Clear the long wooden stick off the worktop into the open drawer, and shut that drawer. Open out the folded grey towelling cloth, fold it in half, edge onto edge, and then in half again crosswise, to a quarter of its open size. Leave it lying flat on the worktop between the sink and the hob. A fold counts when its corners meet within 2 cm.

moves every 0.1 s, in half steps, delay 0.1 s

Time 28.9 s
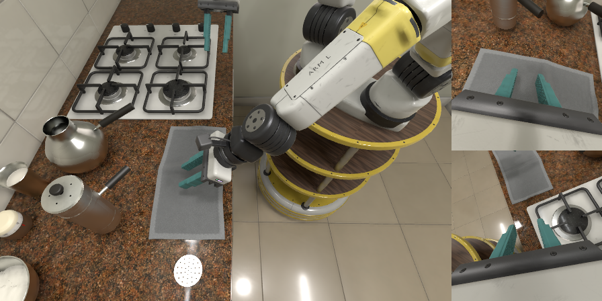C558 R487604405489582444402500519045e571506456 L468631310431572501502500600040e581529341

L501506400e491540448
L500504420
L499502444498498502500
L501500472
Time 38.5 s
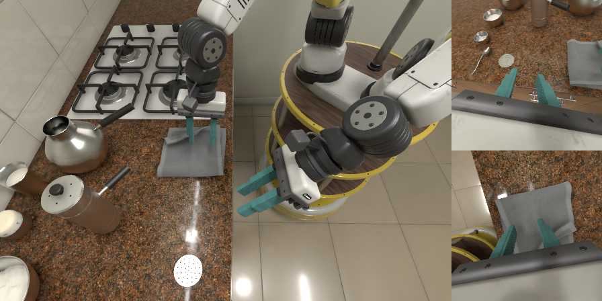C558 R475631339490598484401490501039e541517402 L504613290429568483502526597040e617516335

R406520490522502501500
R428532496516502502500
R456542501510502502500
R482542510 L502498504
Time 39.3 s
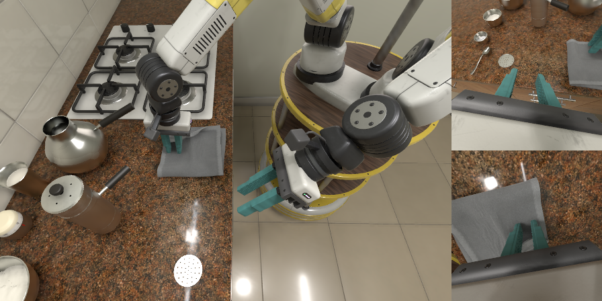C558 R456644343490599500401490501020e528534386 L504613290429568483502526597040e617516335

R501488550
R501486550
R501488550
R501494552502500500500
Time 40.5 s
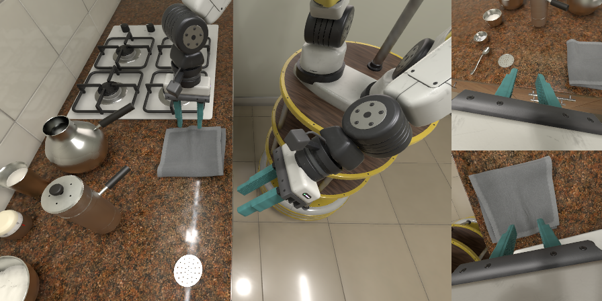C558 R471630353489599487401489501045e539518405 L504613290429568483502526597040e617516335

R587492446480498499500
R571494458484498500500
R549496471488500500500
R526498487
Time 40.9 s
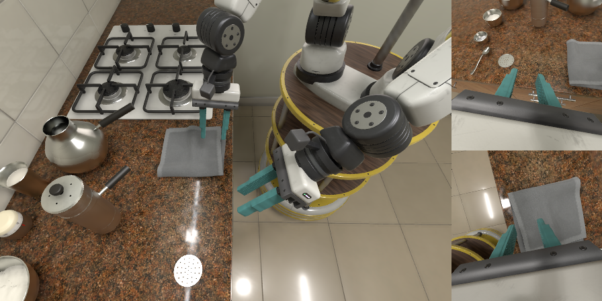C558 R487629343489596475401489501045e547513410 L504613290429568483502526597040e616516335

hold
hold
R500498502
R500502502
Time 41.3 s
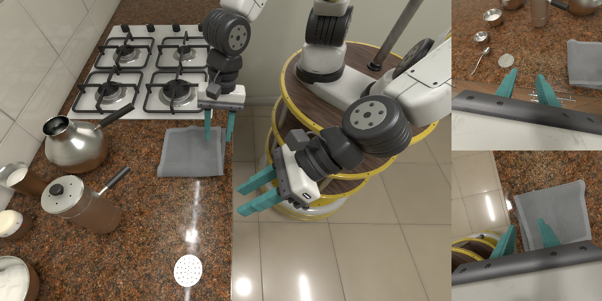C558 R489629341489596473401490502045e548512411 L504613290429568483502526597040e616516335

R500526506
R500552510498502500500
R498564512498504500500
R498566512
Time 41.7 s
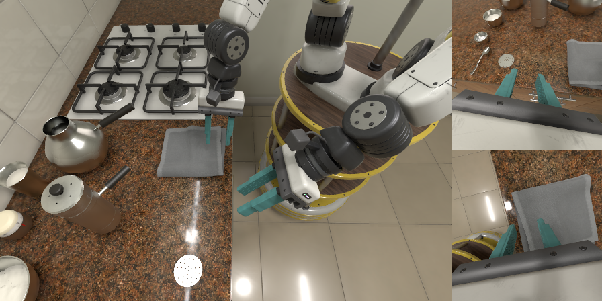C558 R489636343489596473401490503045e545513409 L504613290429568483502526597040e617516335

R500552508500502500500
R502534504500502500492
R498516502
R494504502500500500490
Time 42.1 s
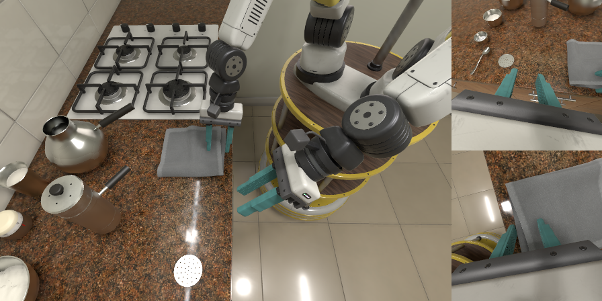C558 R489646344489596473401490504045e540517405 L504613290429568483502526597040e617516335

R490504502
R490502502500500502490
R492502502500500502490
R492502502500500500490
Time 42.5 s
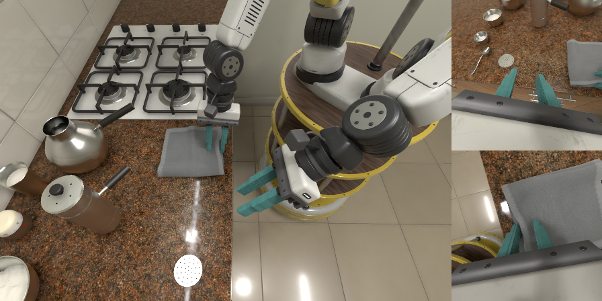C558 R487646344489596473401489504025e539518405 L504613290429568483502526597040e616516335

R492502502500500500490
R492502502500500500490
R496502502500500500493
R498498502500500500495
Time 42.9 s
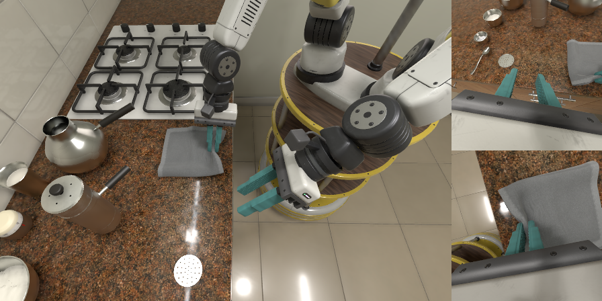C558 R485646344489596473401489504009e538518405 L504613290429568483502526597040e616516335

R490482502500498500495
R480464501
R466454501
R454456501500498498500
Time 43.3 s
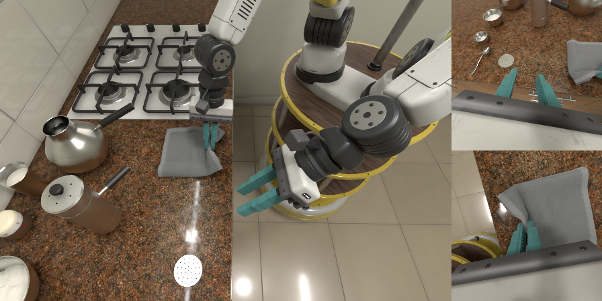C558 R481641344489596473401490503007e538518406 L504613290429568483502526597040e616516335

R444468501
R438480500
R438494500498498500500
R442506501
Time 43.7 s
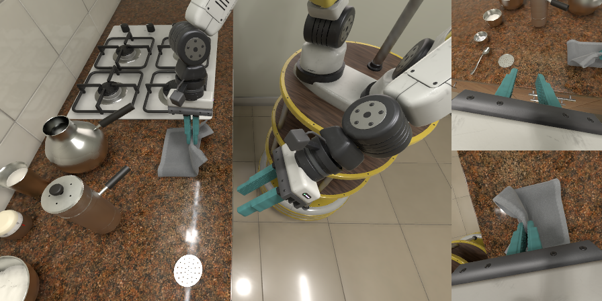C558 R469636343491596473400491502007e534519406 L504613290429568483502526597040e617516335

R456520501500498500500
R474526499e475526479
R490516500e486516486
R500504502e494506494
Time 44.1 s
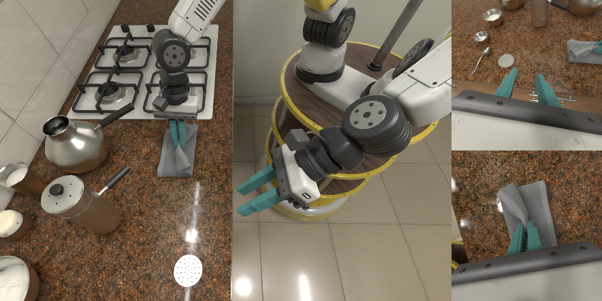C558 R460640343492596473400491501007e527525404 L504613290429568483502526597040e617516335

Re498504496
hold
hold
hold
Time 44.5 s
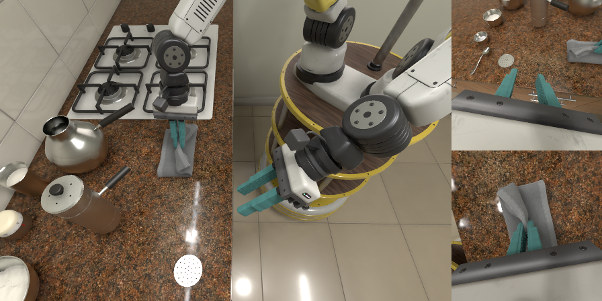C558 R460640343491596472400491501007e527525403 L504613290429568483502526597040e617516335

hold
hold
R486500502
R474502501500500500533
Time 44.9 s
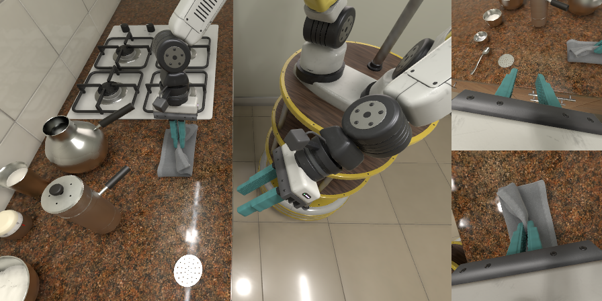C558 R460640343491596472400491501007e527525403 L504613290429568483502526597040e617516335

R480502501
hold
hold
R502498502
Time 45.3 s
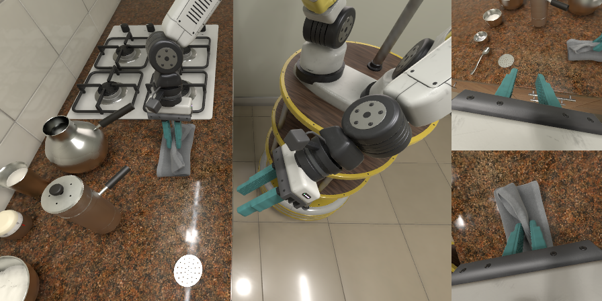C558 R456641343491596473400491501027e524527402 L504613290429568483502526597040e617516335

hold
hold
hold
hold
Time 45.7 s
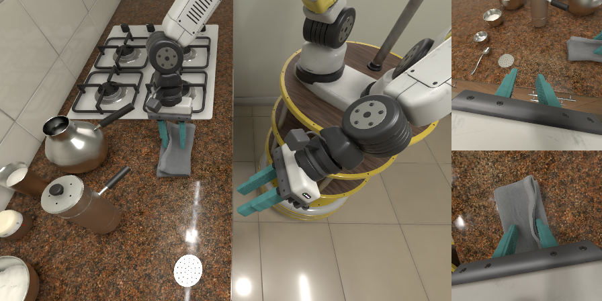C558 R456641344491596472400491501040e525527403 L504613290429568483502526597040e617516335

hold
R498498502
R484496502500500504500
R466496501500500506500
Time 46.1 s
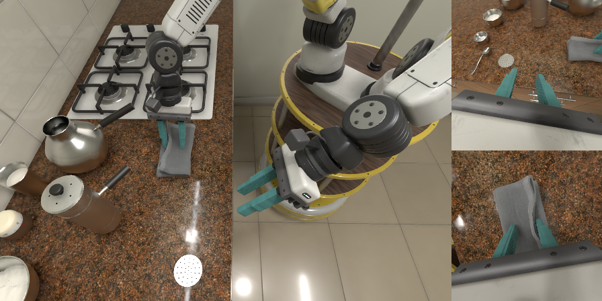C558 R455641344491596472400491501040e524527403 L504613290429568483502526597040e617516335

R458496501500500508500
R460498503500500508500
R472510503500500506500
R484514504
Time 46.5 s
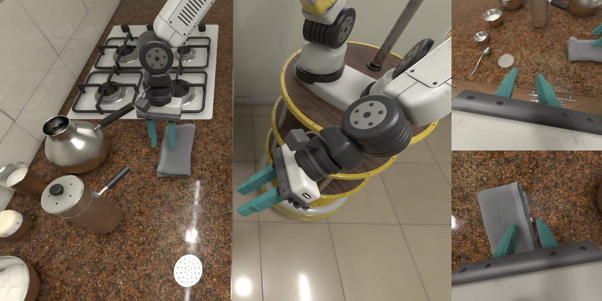C558 R447641344486595472401486501040e522530402 L504613290429568483502526597040e617516335

R502494506
R516466510
R524444517
R526438519
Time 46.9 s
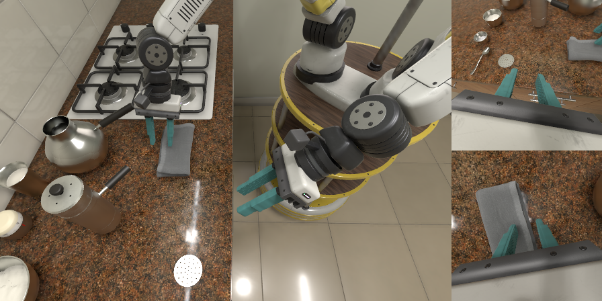C558 R447637345485595472401485501040e522529403 L504613290429568483502526597040e617516335

R522448515
R516464510
R508480506
R504494502500500500500
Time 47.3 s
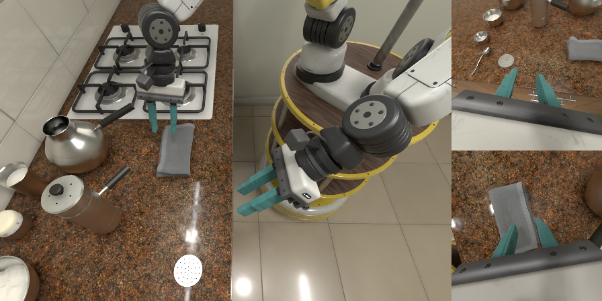C558 R451628348485595472401485501040e528522407 L504613290429568483502526597040e617516335

hold
hold
hold
hold
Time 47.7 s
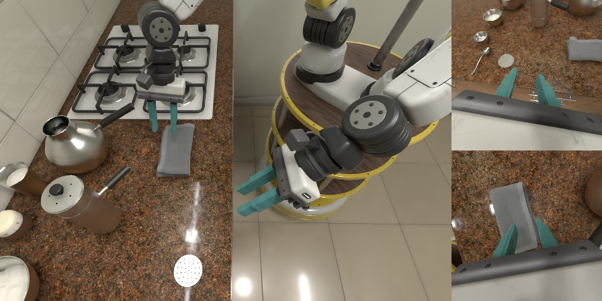C558 R451628348485595472401485501040e529522408 L504613290429568483502526597040e617516335

hold
R504498500
hold
hold
